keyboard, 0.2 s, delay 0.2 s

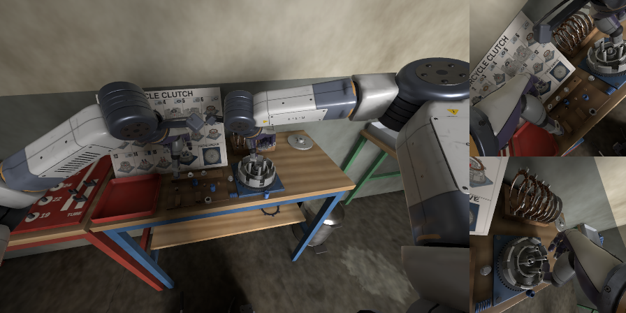R 81 358 421, 19 98 -10, 46 0 89, 15, tips 17 26 106, 18 68 108, 6 43 74, -9 40 66, -21 39 59. L -147 314 351, 1 100 0, -9 0 -100, 72, tips 15 12 123, 15 -105 124, 6 -43 74, -10 -41 66, -22 -39 60. Base. Camera 1307, 0 65 76, 100 0 0

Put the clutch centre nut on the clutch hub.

R> d35 r7 w3 q6 j2 L> d12 f18 s8 k1 q10 j1 x26 thumb 0 -5 0 index 0 5 0
